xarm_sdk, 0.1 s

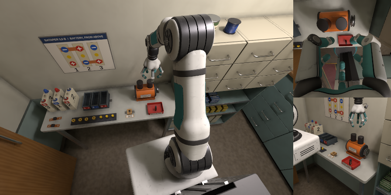R 613 -52 1124, 0 0 -100, -92 -40 0, 75, tips 0 -45 147, 43 -14 146, 26 36 146, -27 37 146, -43 -14 146. Camera 12 166 1777, 54 -16 -82, -29 -96 0
arm.set_servo_cartesian([613.5, -51.8, 1123.9, 179.8, 0.1, -66.4])
arm.set_gripper_position(401)
arm.move_thumb(0.0, -45.5, 146.6)
arm.move_index(43.0, -13.9, 146.4)
arm.move_middle(26.4, 36.5, 146.4)
arm.move_ring(-26.5, 36.9, 146.5)
arm.move_little(-43.3, -14.1, 146.3)

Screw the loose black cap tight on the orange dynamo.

finish()
